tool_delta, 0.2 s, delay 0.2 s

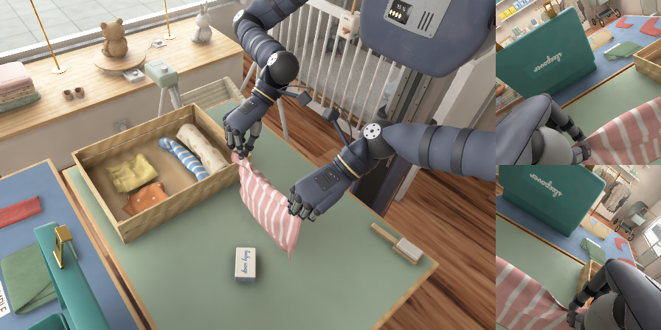R 4 584 592, -6 99 -16, -82 -14 -56, 0, tips 14 35 124, 18 48 125, 6 44 65, -10 42 58, -22 41 53. L 117 584 431, -22 97 8, 81 14 57, 0, tips 16 -36 125, 17 -51 126, 6 -45 63, -10 -43 56, -22 -42 51. Base. Camera 1604, 2 72 69, 100 -3 0

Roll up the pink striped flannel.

R500500500500500500501t502508498i501492497m500500500r500500499l501500500 L500500500500500500501t501483494i503516494m500500501r500500500l501501501 B500500500
